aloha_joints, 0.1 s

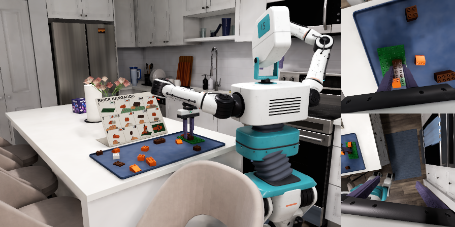R joints -14 147 50 77 144 -115 34, 356 -261 422, 0 0 -100, 0 -100 0, 128. L joints 111 48 -115 106 -80 77 -113, 452 235 30, 1 0 -100, -23 97 0, 31. Torso joints 369. Base. Camera -1009 857 527, 92 -32 -22, -34 -94 -2
[1.929, 0.835, -2.014, 1.847, -1.392, 1.340, -1.974, 0.25, -0.244, 2.563, 0.865, 1.349, 2.521, -2.002, 0.587, 1.00, 0.369, 0.000, 0.000, 0.000]

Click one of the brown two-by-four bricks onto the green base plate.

[1.926, 0.834, -2.014, 1.843, -1.392, 1.338, -1.978, 0.34, -0.245, 2.564, 0.865, 1.349, 2.520, -2.002, 0.587, 1.00, 0.370, 0.000, 0.000, 0.000]
